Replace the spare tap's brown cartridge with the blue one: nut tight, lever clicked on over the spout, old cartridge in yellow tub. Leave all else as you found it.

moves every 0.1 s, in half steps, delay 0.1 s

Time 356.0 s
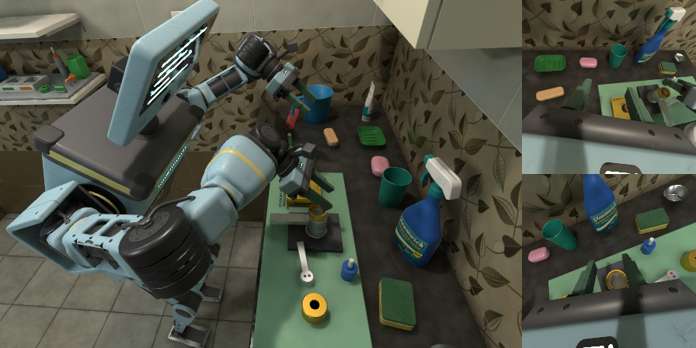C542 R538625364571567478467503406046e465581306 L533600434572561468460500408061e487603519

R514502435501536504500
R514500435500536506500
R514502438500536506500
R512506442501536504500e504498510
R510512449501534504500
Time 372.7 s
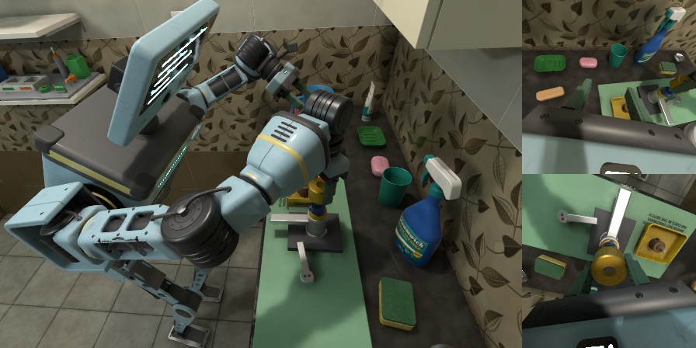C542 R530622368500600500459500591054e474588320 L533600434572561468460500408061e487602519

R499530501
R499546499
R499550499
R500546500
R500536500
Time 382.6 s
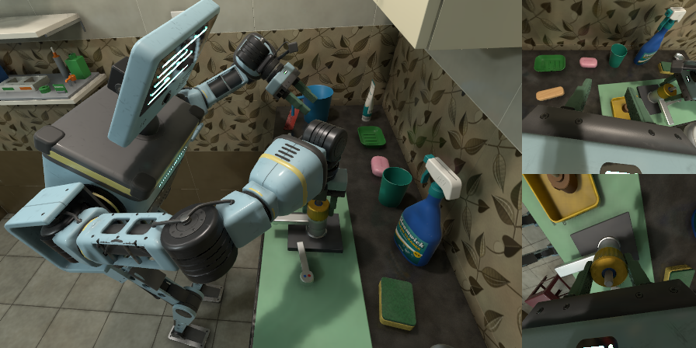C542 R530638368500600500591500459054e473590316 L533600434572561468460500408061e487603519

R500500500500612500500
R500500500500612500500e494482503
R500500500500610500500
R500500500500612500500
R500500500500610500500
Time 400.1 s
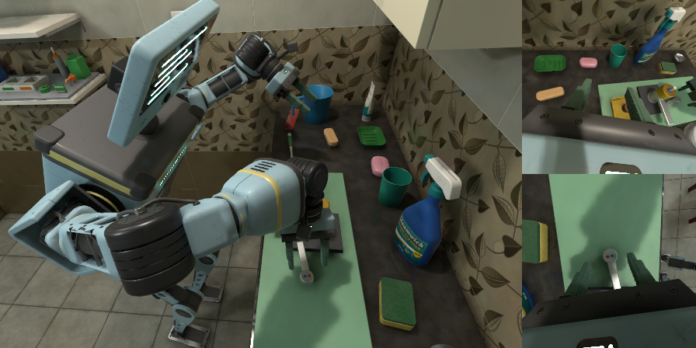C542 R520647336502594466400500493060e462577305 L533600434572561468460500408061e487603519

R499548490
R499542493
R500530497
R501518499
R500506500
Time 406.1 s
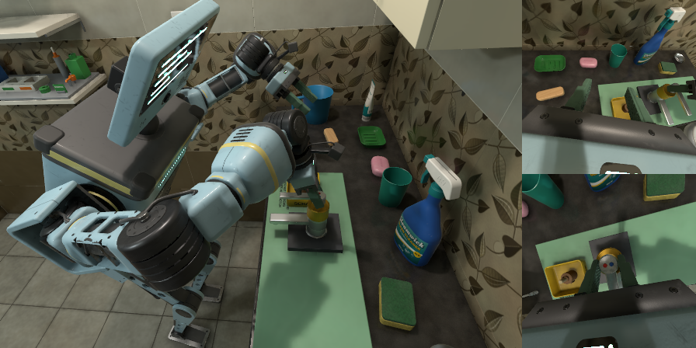C542 R530627368537593496489500401032e465579308 L533600434572561468460500408061e487602519

hold
hold
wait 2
R499490501
R494464503
R489444500500498497500
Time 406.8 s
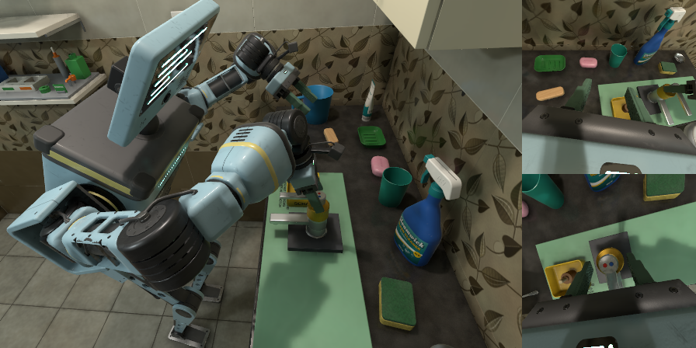C542 R530626368537593496488500401061e465579308 L533600434572561468460500408061e487603519

R482438489499498493500
R478448474498496486500
R475462455499494476500
R471474442500494470500e451514417
R469476434498492466500e445526412
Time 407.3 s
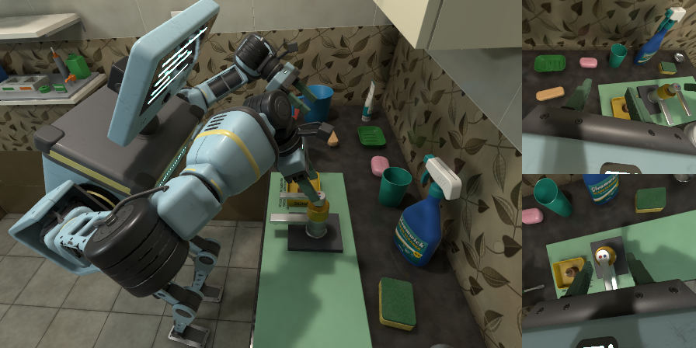C542 R526613363547588496492500400061e458574301 L533600434572561468460500408061e487603519

R469478434497492465500e441530416
R468478437498492466500e442542420
R474480445500494470500e446542433
R480484458498496477500
R487490474498496486500
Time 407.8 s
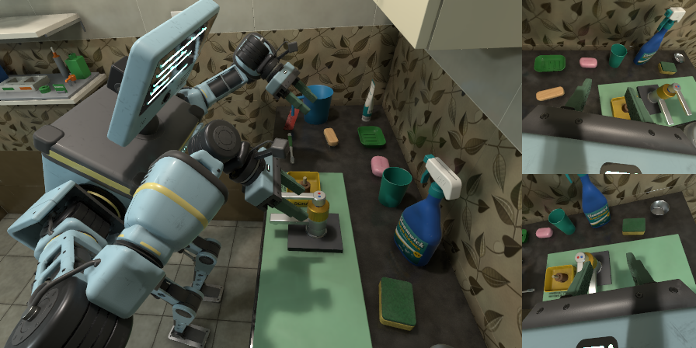C542 R517606346572569499498501400061e443583279 L533600434572561468460500408061e487603519

hold
R500500497
hold
hold
hold
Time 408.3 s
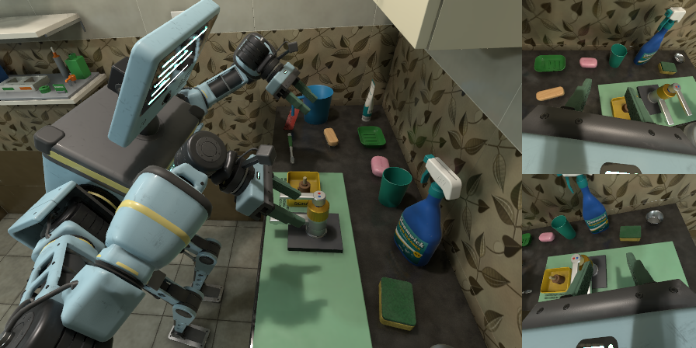C542 R516605343576564500500500400061e438585276 L533600434572561468460500408061e487603519

hold
hold
hold
hold
hold
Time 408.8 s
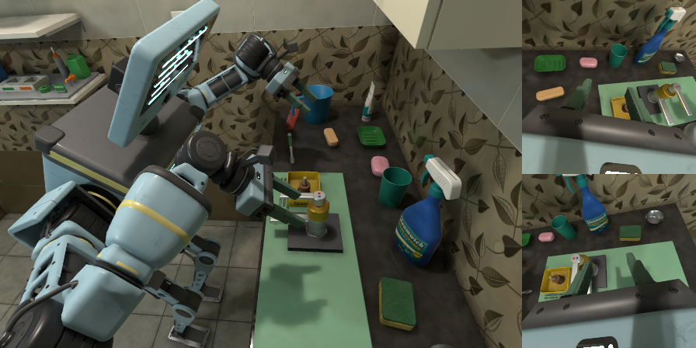C542 R516605343576565500500500400061e438585276 L533600434572561468460500408061e487603519

hold
hold
hold
hold
hold
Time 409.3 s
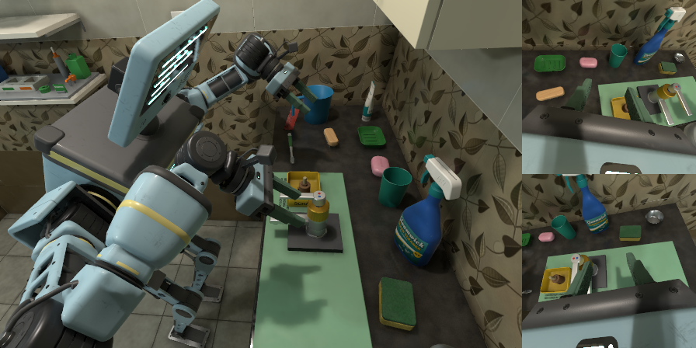C542 R516605343576565500500500400061e438585276 L533600434572561468460500408061e487603519

done
